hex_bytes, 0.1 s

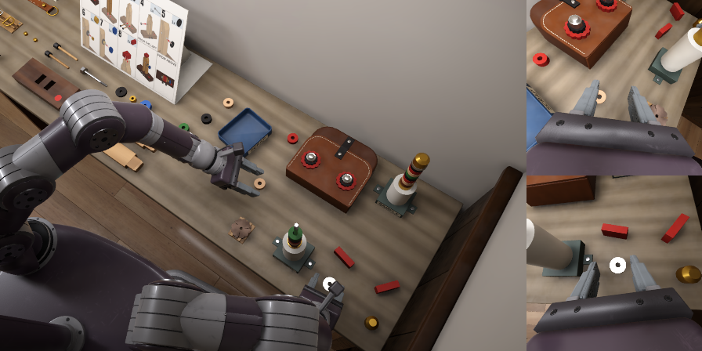R 112 1054 169, 31 73 60, 89 0 -46, 55. L -64 1022 434, 70 70 -12, -17 0 -99, 52. Base. Camera 1104, -4 91 41, 100 4 0

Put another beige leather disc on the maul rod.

8008008008008008006927A47AD8248428097C1712800800800
